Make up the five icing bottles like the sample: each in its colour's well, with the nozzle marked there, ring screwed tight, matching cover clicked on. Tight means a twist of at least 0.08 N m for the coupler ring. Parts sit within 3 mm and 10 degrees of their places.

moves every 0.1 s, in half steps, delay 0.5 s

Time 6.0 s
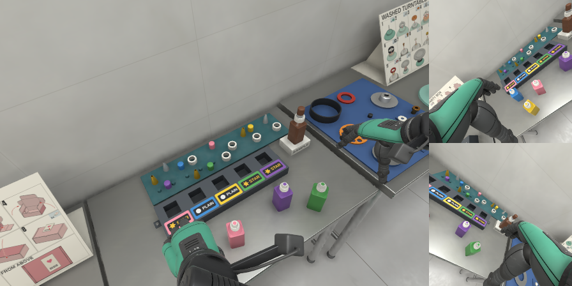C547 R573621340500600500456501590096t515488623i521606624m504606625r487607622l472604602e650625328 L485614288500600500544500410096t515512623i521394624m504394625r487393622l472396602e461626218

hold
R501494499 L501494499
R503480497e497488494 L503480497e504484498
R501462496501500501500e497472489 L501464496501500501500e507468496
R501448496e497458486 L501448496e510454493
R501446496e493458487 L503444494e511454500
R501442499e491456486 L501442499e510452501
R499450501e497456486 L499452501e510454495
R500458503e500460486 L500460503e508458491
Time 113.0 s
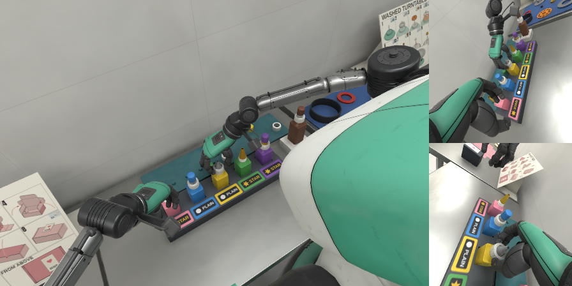C547 R490661371501600500402501482027t515525624i524567625m507568625r490540560l479540554e592586374 L458638322500600500474500403040t514480624i524426625m506425626r490460566l479461560e428585219

R498500499500604500500
R498498499500620500500e415522491
R498500499501626498500m500492497r499501499
R498500499501628498500e393530473
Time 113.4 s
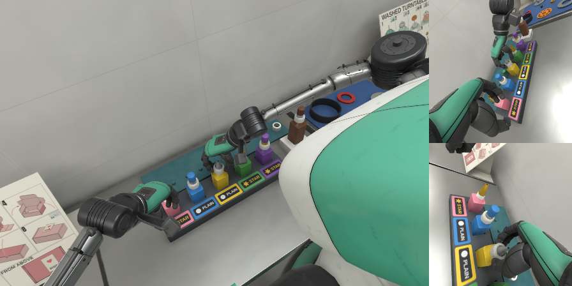C547 R490661370501600499404501529027t515525624i524567625m506568625r490541557l478541552e591580374 L458638322500600500474500403040t514480624i524426625m506425626r490460566l479461560e428585219

R498498499501628498500
R499498497501618498500
R502500497500596496500e428532466
R501500498499566497500
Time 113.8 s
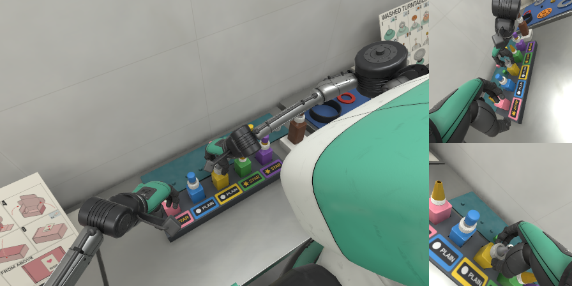C547 R490661370500600498446501584027t515525624i524567625m506567625r490542556l478542551e582585374 L458638322500600500474500403040t514480624i524426625m506425626r490460566l479461560e428585219

R501498498499532497500
R501498498
hold
R501498498500500500500
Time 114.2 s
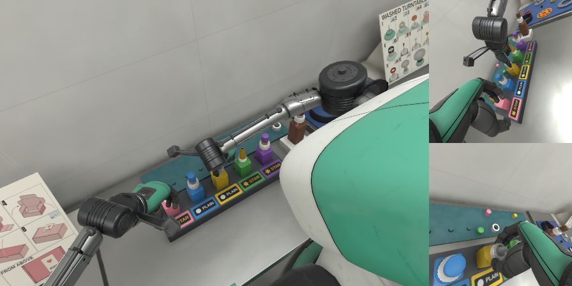C547 R489661371499600500529500596027t515525624i524567625m506567625r490543556l478542551e562592368 L458638322500600500474500403040t514480624i524426625m506425626r490460566l479461560e428585219

hold
hold
hold
Rt501509498i499496499m500495498
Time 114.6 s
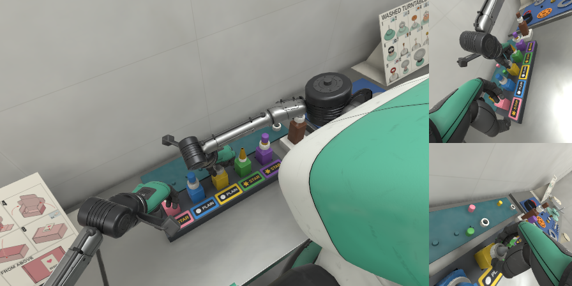C547 R489661370500600500556500583027t515525624i524567625m506567625r490543556l478542551e556595364 L458638322500600500474500403040t514480624i524426625m506425626r490460566l479461560e428585219

R500498500500494500500t500501500i500499500m500499500
R500498500500472500500t500499500i500501500m500501500
R500498500500444500500t500499500i500502500m500502500
R502498501500412500500t500498500i500502500m500502500e558466531
R502498501500388500500t500498500i500502500m500503500
R503500499500378500500t500495500i500505500m500506500r500498502l500499501e596462534
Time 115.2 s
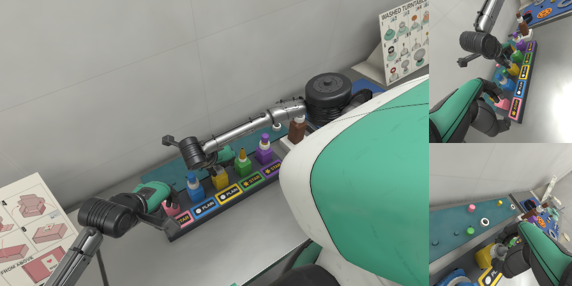C547 R489661370500600500556500583027t515525624i524567625m506568625r490543556l478542551e556595364 L458638322500600500474500403040t514480624i524426625m506425626r490460566l479461560e428585219

R504500498499376502500t500496500r500498506l501498505
R503500499497374501500m500503500r500500505l500498503e602472519
R503500499499376502500t500499500i500502500r500500504l501498505
R502498501499394502500l500500503e563470503
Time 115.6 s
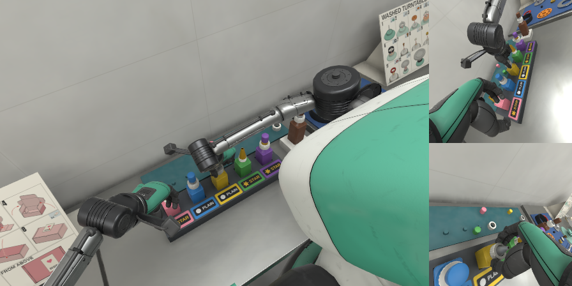C547 R489661370501600500523500597032t515523624i524570625m506570626r490543556l478542551e563591368 L458638322500600500474500403040t514480624i524426625m506425626r490460566l479461560e428585219

R502498501499414502500r500500502l500500503e531462499
R499498502499424502500r500500502l500500502
R499500502499430502500r500500502
R500498504499436502500r500500502l501500501
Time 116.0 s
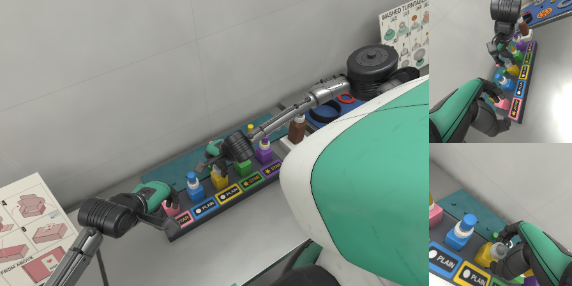C547 R489661370501600499440501580041t515518624i524574625m506576626r490541560l478540554e582585374 L458638322500600500474500403040t514480624i524426625m506425626r490460566l479461560e428585218

R500498504499438502500r500500502l501500501e510540503
R498498503499438502500e514576503
R499500502498430499500r500499501e503596499
R501500503500418500500
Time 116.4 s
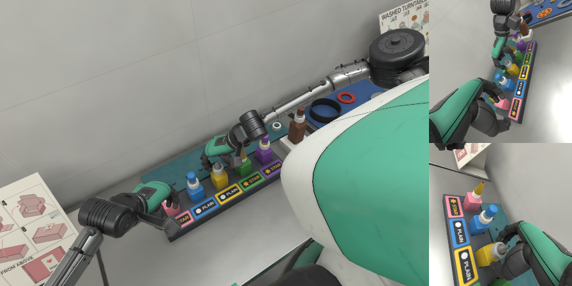C547 R490661370502600500403502526042t515518624i524575625m506575626r490541563l478540558e590578374 L458638322500600500474500403040t514480624i524426625m506425626r490460566l479461560e428585219

R502500501500406500500
R497500501500392500500
R496500500500382500500
R497500498500376500500
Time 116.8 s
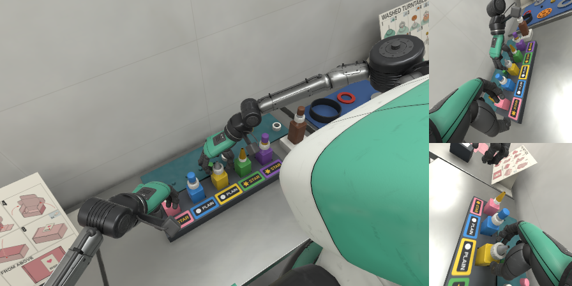C547 R489661370501600500402501481042t515518624i524575625m506575626r490541565l479539559e592584374 L458638322500600500474500403040t514480624i524426625m506425626r490460566l479461560e428585219

R498500499500376500500e363494454
R498500499501392498500
R499496502503418499500t500502500i499498500m500497500
R502498501504454498500t500505500i499495500m500494500
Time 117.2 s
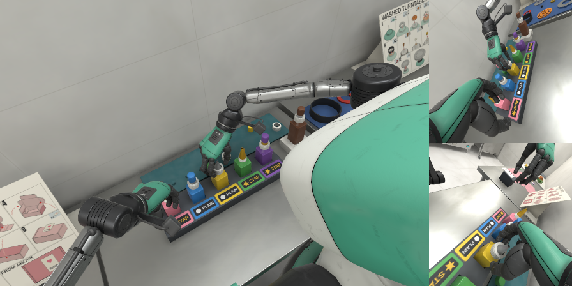C547 R490661371501600500433500426042t515518624i524575625m506575626r490540566l479539559e583597373 L458638322500600500474500403040t514480624i524426625m506425626r490460566l479461560e428585219

hold
Rt500504500i500495500m500494500
R499500502503504499500t500504500i500495500
R500500500501524498500t500504500m500499499
